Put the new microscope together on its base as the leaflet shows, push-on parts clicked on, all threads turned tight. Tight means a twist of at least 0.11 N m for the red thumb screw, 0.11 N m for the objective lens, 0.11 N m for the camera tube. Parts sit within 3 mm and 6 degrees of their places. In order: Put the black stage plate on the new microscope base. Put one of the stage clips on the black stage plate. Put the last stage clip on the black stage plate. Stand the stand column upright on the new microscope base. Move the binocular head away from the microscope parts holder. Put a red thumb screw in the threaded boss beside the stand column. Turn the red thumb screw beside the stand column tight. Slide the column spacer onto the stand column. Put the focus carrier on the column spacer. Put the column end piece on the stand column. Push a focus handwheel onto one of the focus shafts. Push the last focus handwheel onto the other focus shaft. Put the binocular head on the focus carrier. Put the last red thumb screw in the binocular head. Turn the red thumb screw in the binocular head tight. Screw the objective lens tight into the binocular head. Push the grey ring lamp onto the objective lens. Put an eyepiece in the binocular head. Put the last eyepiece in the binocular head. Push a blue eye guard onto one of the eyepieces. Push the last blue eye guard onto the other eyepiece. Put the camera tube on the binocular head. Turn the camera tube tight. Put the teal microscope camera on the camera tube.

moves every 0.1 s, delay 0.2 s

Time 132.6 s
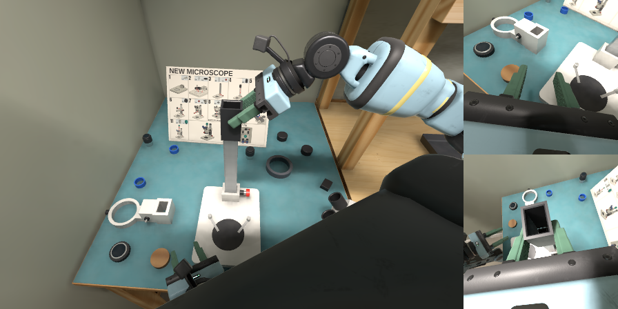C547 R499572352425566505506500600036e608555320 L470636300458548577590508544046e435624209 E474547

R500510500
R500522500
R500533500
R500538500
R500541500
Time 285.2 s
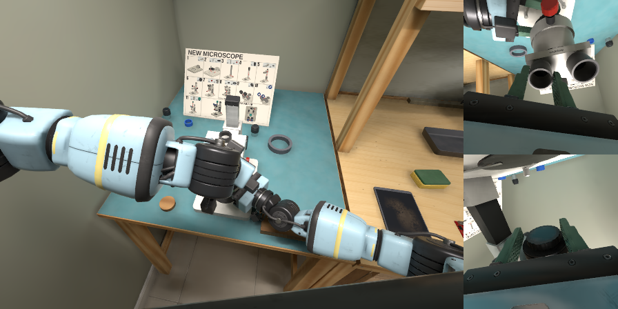C547 R492630357425501566434505425062e593603279 L499598342513569572416469545038e417542302 E494547

R482500513
R483500513
R492499511
R502499509
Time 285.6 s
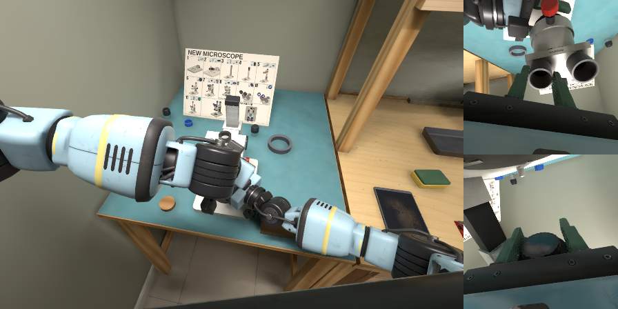C547 R486630362425501566434505425062e586603283 L499598342513569572416469545038e417542302 E494547

R505500506
hold
hold
R508500495
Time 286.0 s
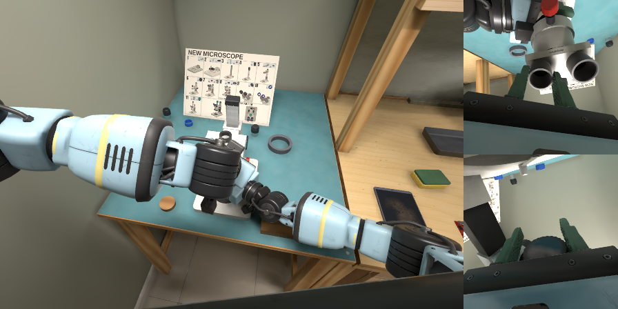C547 R486630364424501565435505425062e586602285 L499598343513569572416469545038e417542302 E494547

R515500489
R518501486
R517500487
R508500489
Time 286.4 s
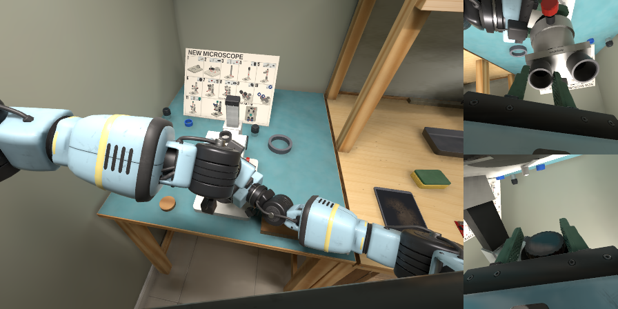C547 R491630360425501566435505425062e591602282 L499598342513569572416469545038e417542302 E494547

R498500492
R489500500
R484500508
R482500512
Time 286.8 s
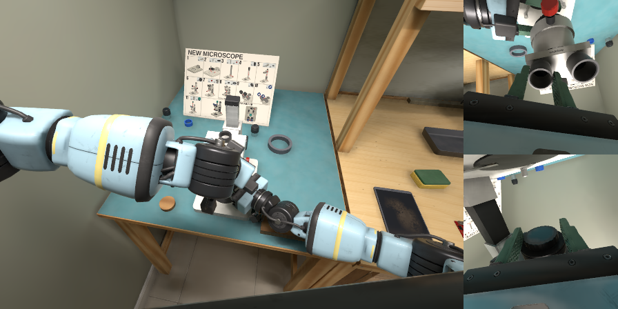C547 R491630357425501566434505425062e592604280 L499598342513569572416469545038e417542302 E494547

R484500512
R492500511
R503500508
R511500500
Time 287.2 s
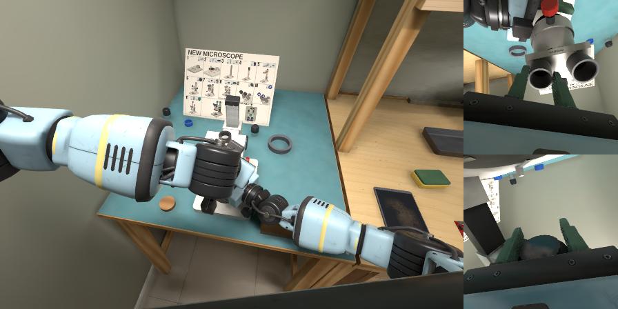C547 R486630363425501566434505425062e586603284 L499598342513569572416469545038e417542302 E494547

R515500491
R518500487
R517500487
R508500489
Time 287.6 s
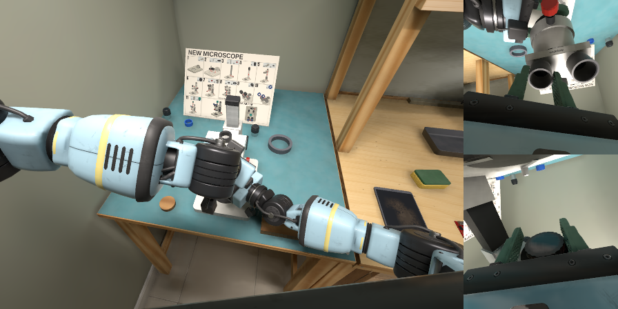C547 R491630360425501566435505425062e591602282 L499598342513569572416469545038e417542302 E494547

R498500491
R488500500
R484500509
R482500512
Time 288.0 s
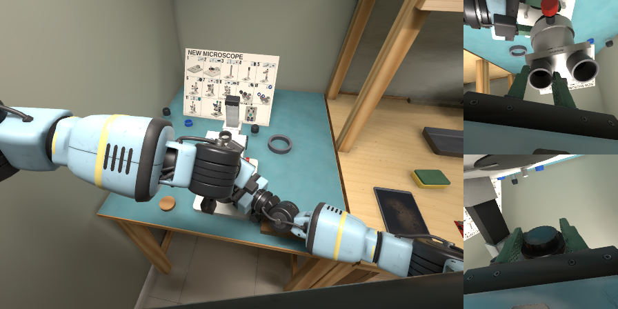C547 R491630357425501566434505425062e592604280 L499598342513569572416469545038e417542302 E494547

R483500512
R492500511
R503500508
R511499500
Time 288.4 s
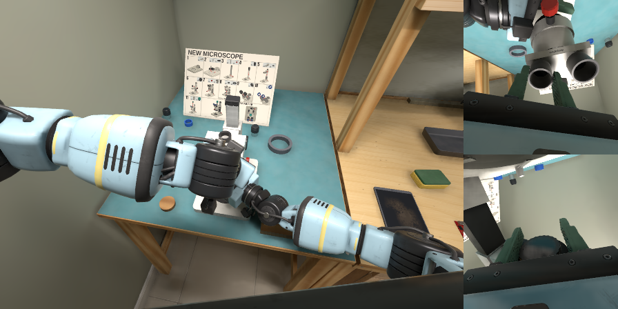C547 R486630363425501566434505425062e586603284 L499598342513569572416469545038e417542302 E494547

R515500491
R518500487
R517500487
R508500489
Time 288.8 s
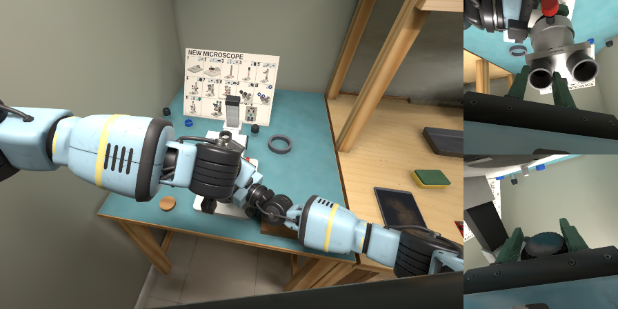C547 R491630360425501566435505425063e591602282 L499598342513569572416469545038e417542302 E494547

R497500491
R488500500
R484500509
R482500512 L501499500
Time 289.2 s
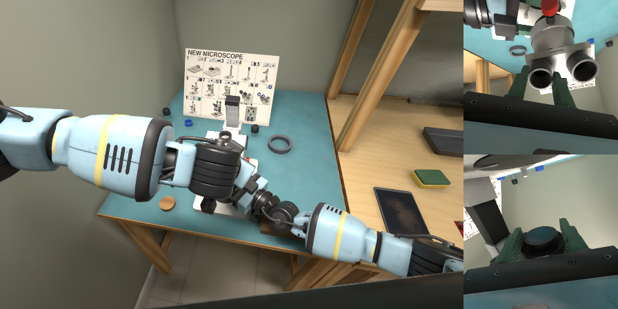C547 R490630358425501566434505425062e592604280 L499598342513569572416469545038e417542302 E494547

R483500512
R492500511
R503499508
R511499500
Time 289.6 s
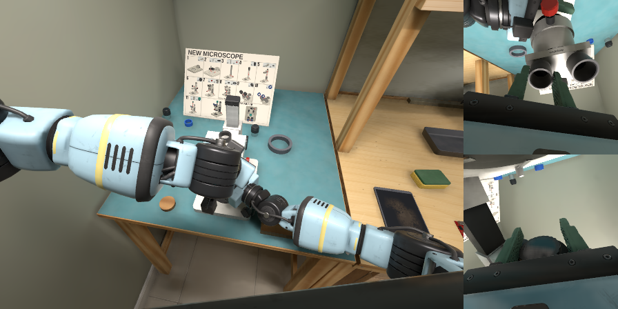C547 R486630363425501566434505425062e586603284 L499598342513569572416469545038e417542302 E494547

R516500491
R518500487
R516500487
R507500488
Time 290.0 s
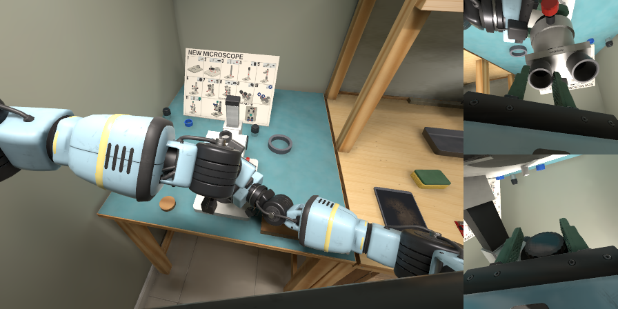C547 R491630360425501566435505425062e591602282 L499598343513569572416469545038e417542302 E494547

R498501491
R489500500
R484500509
R482500513
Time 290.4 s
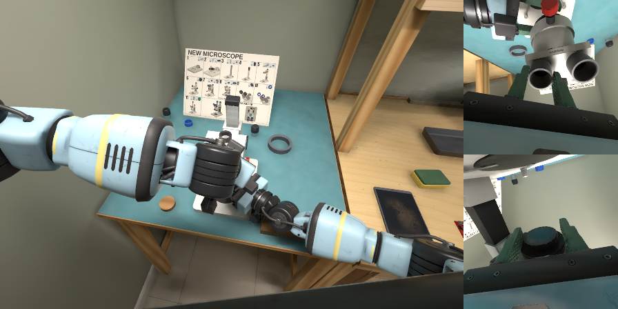C547 R491630357425501566434505425062e592604279 L499598343513569572416469545038e417542302 E494547

R484499513
R492499512
R503500508
R512500500
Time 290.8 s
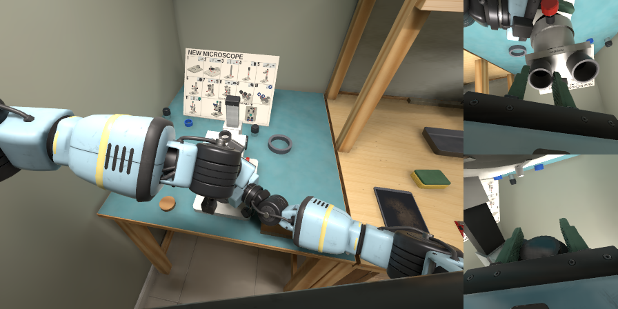C547 R486630363425501566434505425062e586603284 L499598342513568572416469545038e417542302 E494547

R516500491
R518500487
R517500487
R507500492
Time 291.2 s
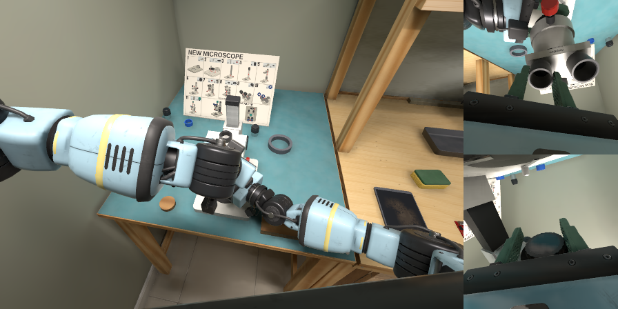C547 R491630360425501566434505425062e591602282 L500598342513569572417469545038e417542302 E494547

R497500498
R494499500
hold
hold
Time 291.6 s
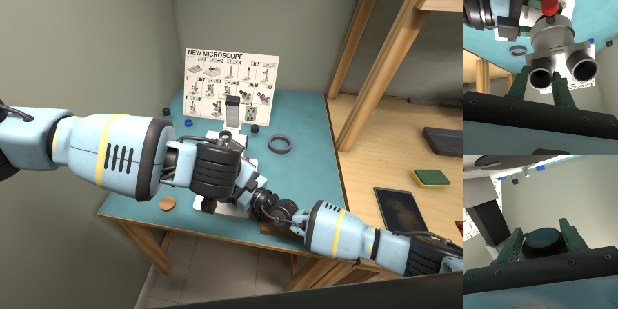C547 R492630358425501566434505425062e592603280 L499598342513569572417469545038e417542302 E494547

R500499499500500500497
hold
R500499500500500500497
hold
R500500500500500500497
